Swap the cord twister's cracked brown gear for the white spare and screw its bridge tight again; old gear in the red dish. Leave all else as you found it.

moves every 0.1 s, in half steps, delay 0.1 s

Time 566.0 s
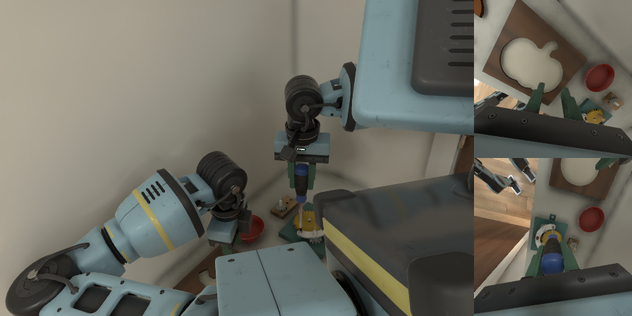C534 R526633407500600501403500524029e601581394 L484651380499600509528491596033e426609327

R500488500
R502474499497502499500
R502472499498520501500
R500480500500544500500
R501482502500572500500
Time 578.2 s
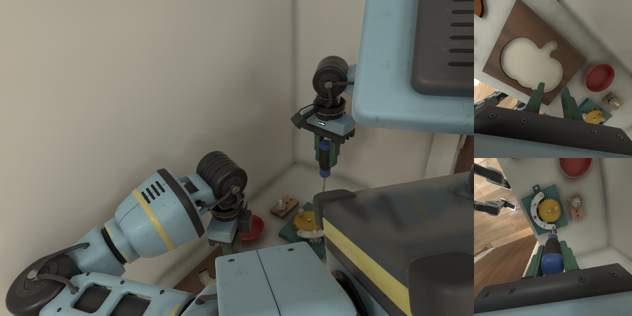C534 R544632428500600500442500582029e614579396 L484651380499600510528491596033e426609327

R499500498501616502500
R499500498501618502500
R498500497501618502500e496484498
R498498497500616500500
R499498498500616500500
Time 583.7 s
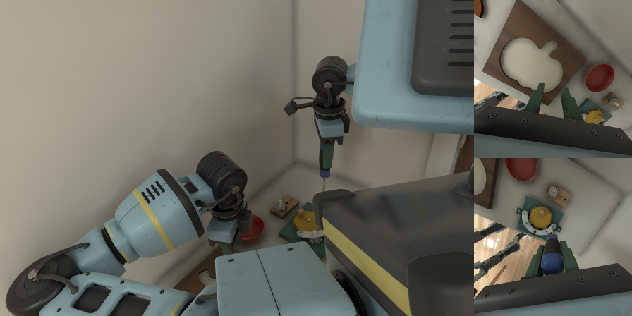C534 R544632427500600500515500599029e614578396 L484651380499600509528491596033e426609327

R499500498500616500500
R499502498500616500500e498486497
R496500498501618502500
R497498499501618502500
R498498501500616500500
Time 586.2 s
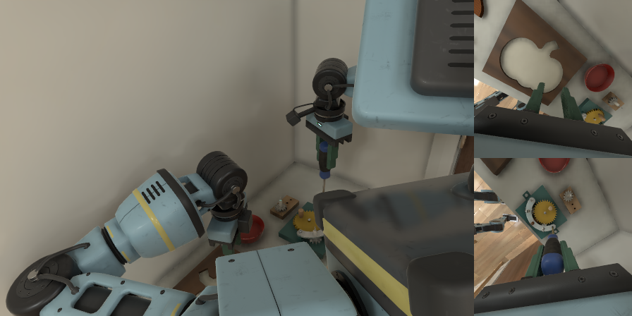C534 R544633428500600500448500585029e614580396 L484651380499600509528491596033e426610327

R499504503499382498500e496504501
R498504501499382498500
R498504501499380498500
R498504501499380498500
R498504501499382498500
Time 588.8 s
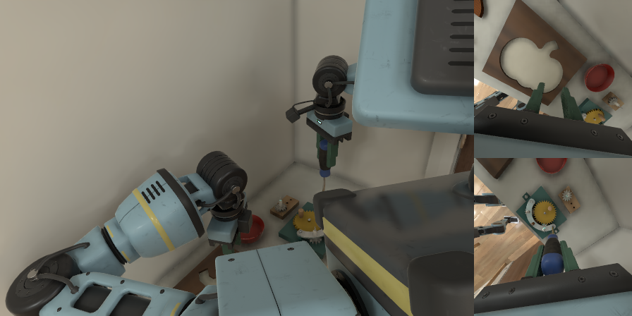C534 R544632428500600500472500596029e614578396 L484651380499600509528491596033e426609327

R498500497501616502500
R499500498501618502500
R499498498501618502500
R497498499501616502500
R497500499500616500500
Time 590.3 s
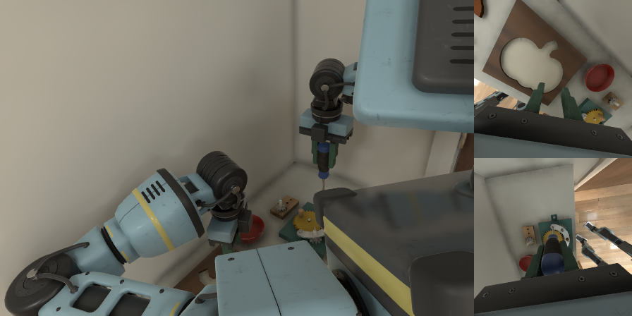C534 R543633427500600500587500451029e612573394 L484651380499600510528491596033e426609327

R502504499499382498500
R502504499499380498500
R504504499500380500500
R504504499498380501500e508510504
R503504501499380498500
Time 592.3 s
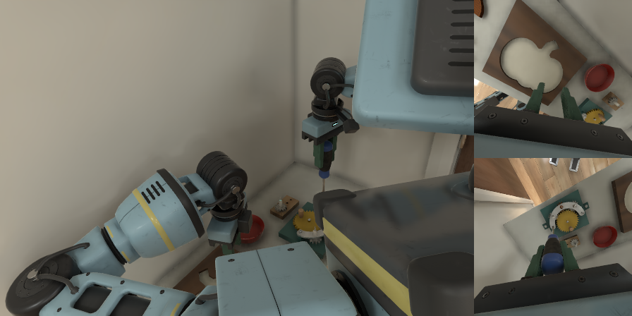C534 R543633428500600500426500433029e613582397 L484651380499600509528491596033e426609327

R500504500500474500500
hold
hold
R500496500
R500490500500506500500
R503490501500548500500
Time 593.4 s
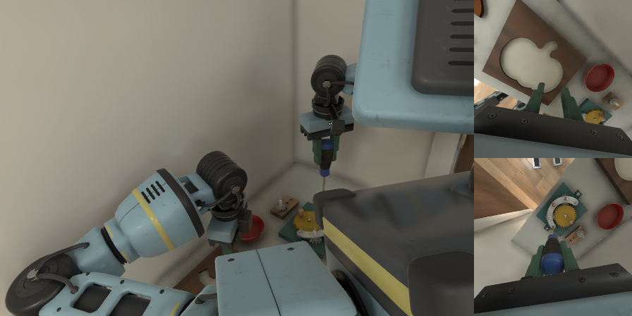C534 R543632428500600500401500485029e613581396 L484651380499600510528491596033e426609327

R502500499500618500500
R502500499500618500500e501484497
R502500499501616502500
R501498497501616502500
R501498497501618502500
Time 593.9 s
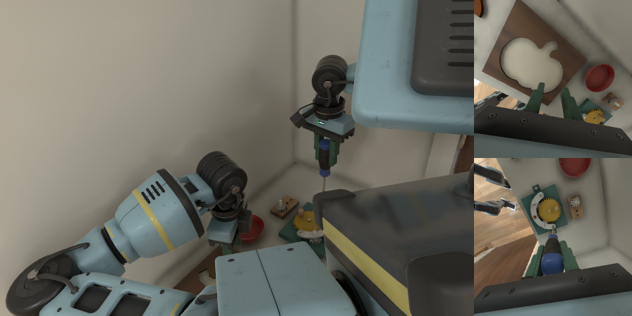C534 R544632428500600500434500575029e614578396 L484651380499600509528491596033e426610327

R501500497500618500500
R499502498498616501500
R496500498501616502500
R498498497501618502500
R498498497501618502500
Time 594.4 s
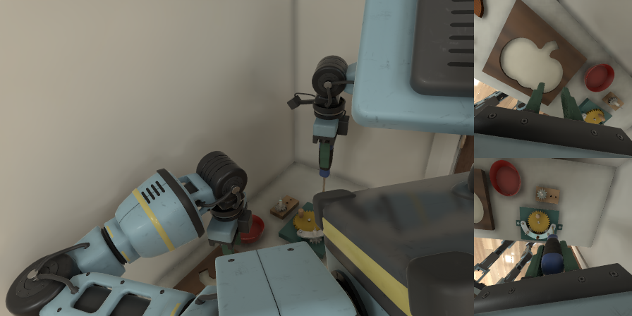C534 R543632427500600500546500589029e613576396 L484651380499600509528491596033e426609327

R498500501500616500500e493484497
R497500499500616500500
R496500501501618502500
R498502501501616502500
R499498503500616500500
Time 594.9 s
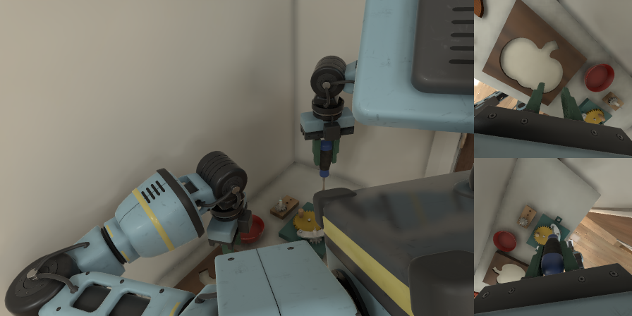C534 R543632427500600500600500498029e612573395 L484651380499600509528491596033e426609327

R498500501498610501500
R498508501500568500500
R500512500500516500500
R500510500500460500500e502500499
R502504499500416500500e502506503
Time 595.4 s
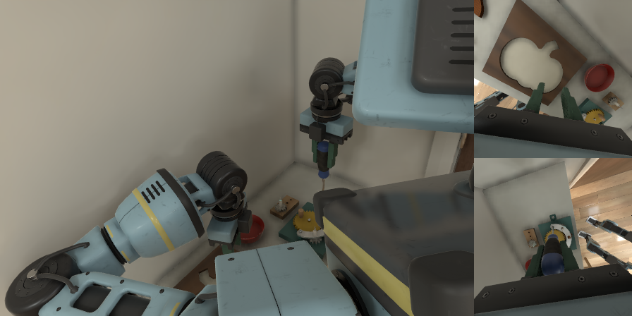C534 R542633427500600500573500432029e611572394 L484651380499600509528491596033e426609327

R502504499500396500500
R502504499500392500500
R502504499499392498500
R502504499499392498500
R503504501500392500500
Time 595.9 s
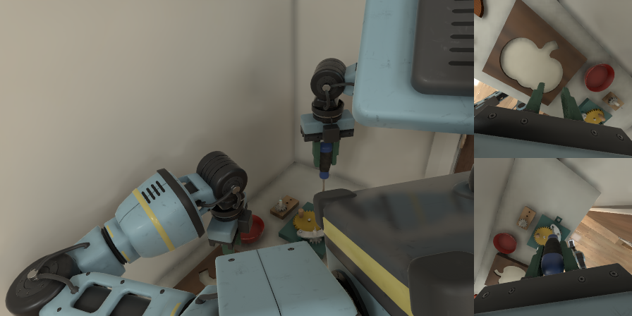C534 R543633427500600500599500516029e612574395 L484651380499600510528491596033e426609327

R503504501498392501500
R503504501499392498500
R503504501499392498500
R501504502499392498500
R501504502497392499500e504504499
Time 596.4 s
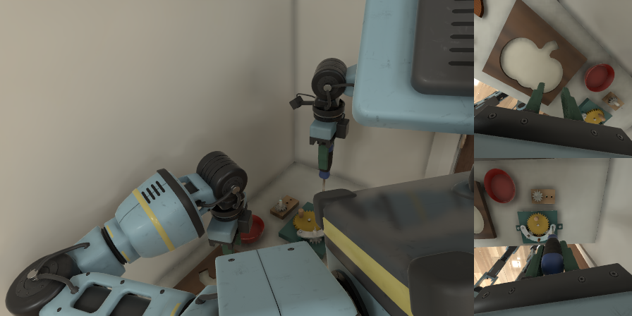C534 R543633427500600501540499592029e613577396 L484651380499600509528491596033e426609327

R501504502499392498500
R501504502500392500500
R501504502499392498500
R499504503499392498500
R499504503499392498500
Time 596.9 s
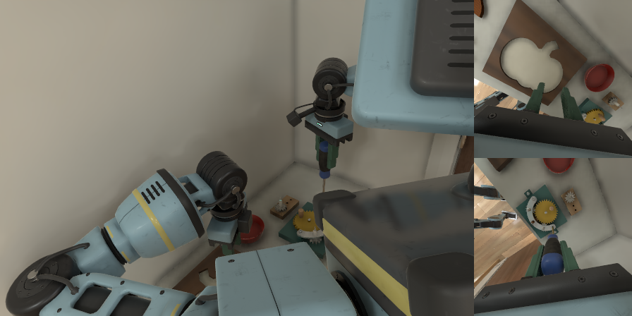C534 R544633428500600500444500583029e614579396 L484651380499600510528491596033e426610327

R499504503499398498500
R501504502499436498500
R500504500500476500500
hold
hold
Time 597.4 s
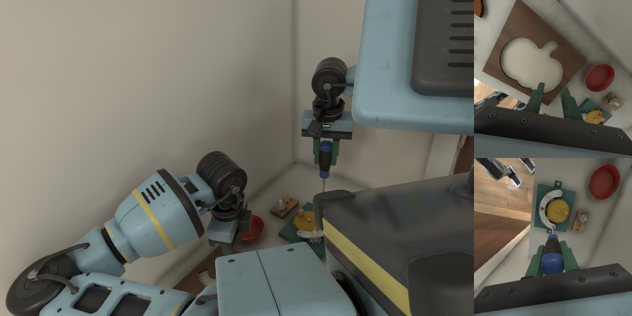C534 R543633428500600500404500528029e613581396 L484651380499600510528491596033e426610327

R500490500
R500474500
R500462500
R502458499500502500500 L503500501500498500500
R505444504503504501500 L517500508498494501500
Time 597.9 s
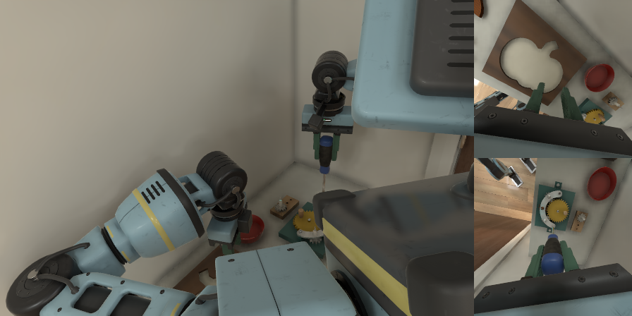C534 R543629428500600500404500528029e613578396 L484651380499600509528491596033e426610327

R508430512504510502500 L535502517498486501500
R518424527511522505500 L558502529497476499500
R525424538516534506500 L575500537496470498500e555516583
R531422544520540508500 L586500544496466498500e561498589
R533422546521540510500 L592502545496464498500e563478588
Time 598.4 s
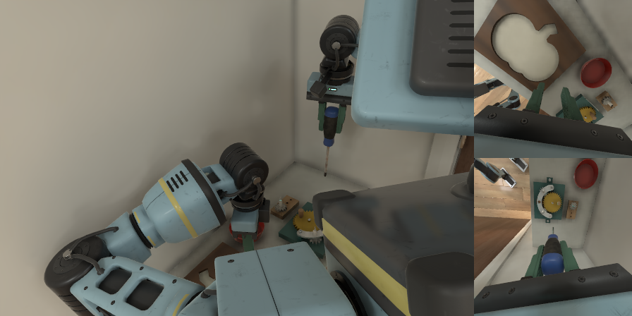C534 R547610433498600508410494543029e615569394 L496651386498600507511493599033e434613341

R531428544520536508500 L592502545496464498500e568480582
R527438537517532508500 L589502544496464498500e575494573
R520452527513526506500 L589508544498464497500
R515468519509518503500 L588518542498466497500
R507484510 L579528539498468497500
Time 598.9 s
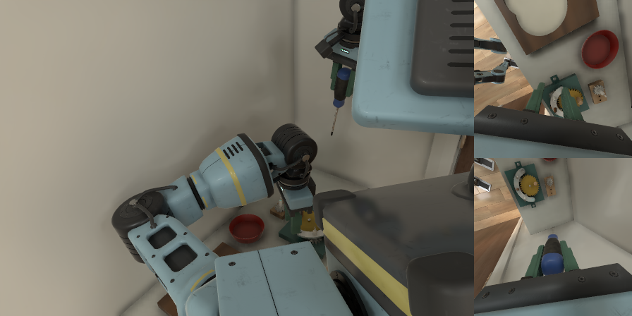C534 R554594443495597524427480566029e620560391 L518652397498600503481497598033e454611362

L568536534499472498500
L553534525499480498500
L535522517499486498500
L515510509
hold
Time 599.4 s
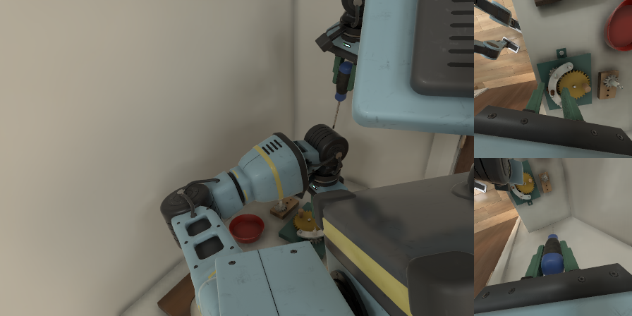C534 R556591445496596527431478569029e620559391 L537660406500600500456500590033e470615370

R500498500
hold
L500504500
L500516500
L499530498
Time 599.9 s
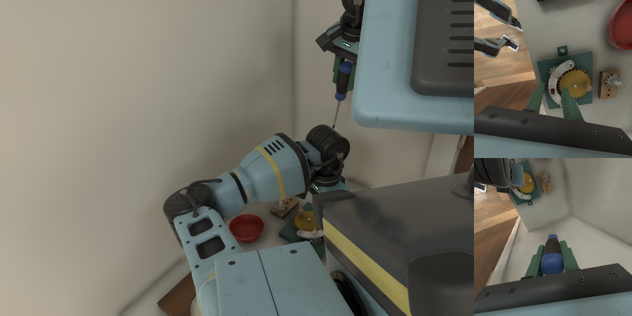C534 R556590445496596527431478569029e620559391 L538661407500600500455500589033e471616370

L499536498
L500532500
L498526501
L500522500
L500514500
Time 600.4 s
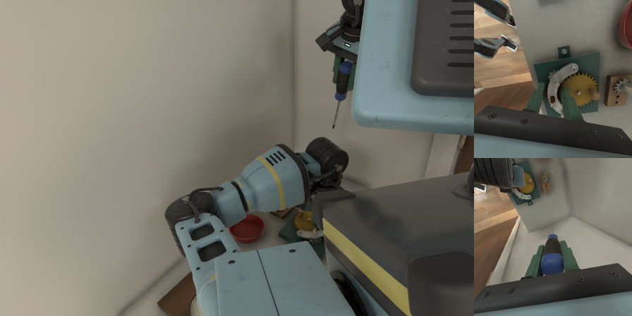C534 R556590445496596527431478569029e620559391 L538669407500600500455500589033e471619369

hold
hold
L500500500500500500467
hold
hold
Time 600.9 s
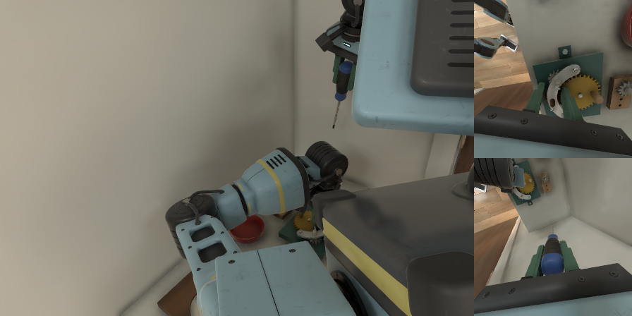C534 R556590445496596527431478569029e620559391 L538671407500600500455500589030e471620369

hold
hold
hold
L500490500
L500480500
L500468500
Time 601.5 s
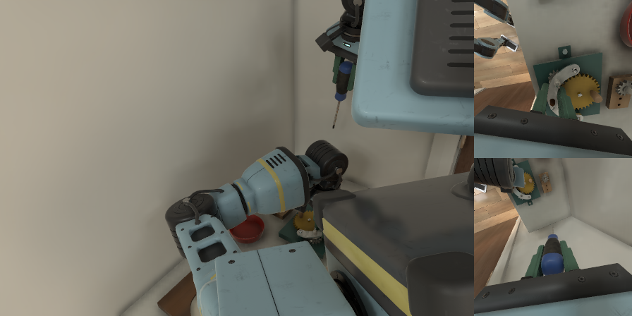C534 R556590445496596527431478569029e620559391 L538669407500600500455500589019e471620369

L500458500
L498450497500494500500
L493450493500486500500
L485466484500468500500
L477486477500450500500e470480491
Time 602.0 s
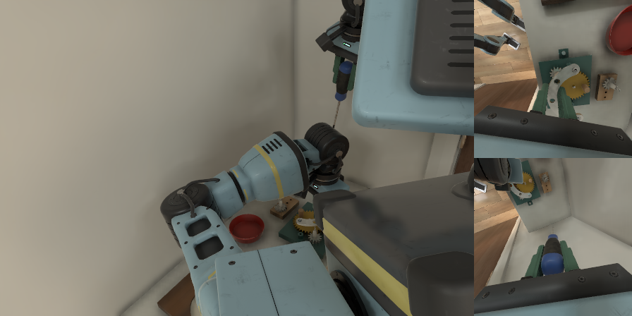C534 R556590445496596527431478569029e620559391 L537658406500600500448500585019e470615370

L475498469500440500500e465484487
L473500470500438500500e467498483
L472504468497436499500
L472502468497436499500
L472500468500436500500
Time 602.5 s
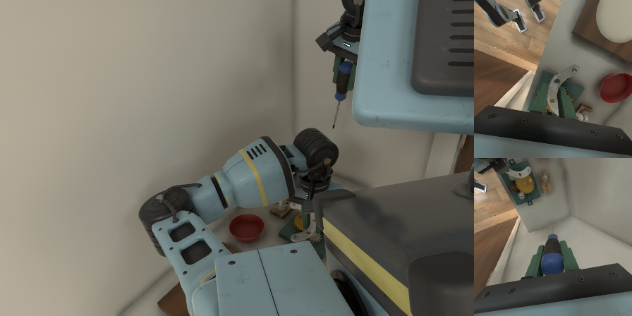C534 R556590445496596527431478569029e620559391 L529657397500600500410500543019e461614366

L472500468500436500500
L472502468498436501500e465488480
L473504470498440501500e466482482
L476514475500448500500e472498480
L482528481500460500500
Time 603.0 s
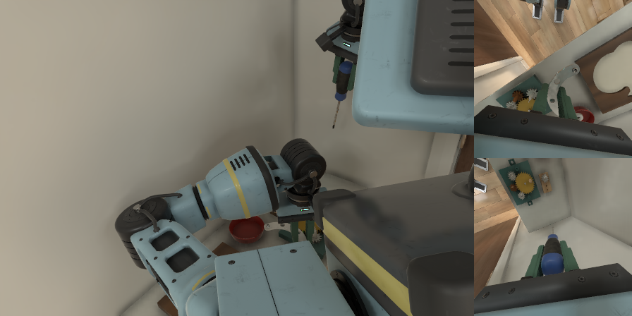C534 R556590445496596527431478569029e620559391 L522658389500600500401500487019e452613360

L490544488500476500500
L497554495500490500500
L499552498500496500500
L500538500
L500518500
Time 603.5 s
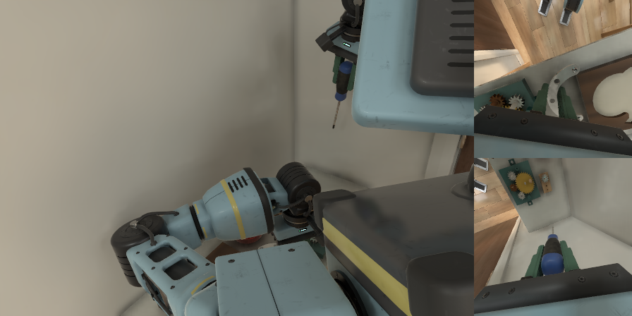C534 R556590445496596527431478569029e620559391 L520670387500600500404500471019e450619356

L500506500
L500500500
hold
L500500500
L500510500500502500500
L500520500
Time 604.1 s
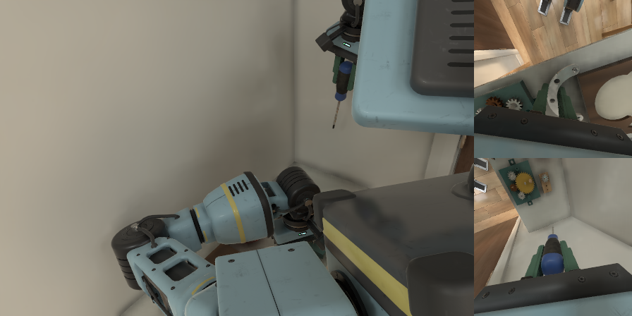C534 R556590445496596527431478569029e620559391 L520672387500600500404500471019e450621355

L500522500
L499518498
L499516498500502500500
L500512500
L500506500
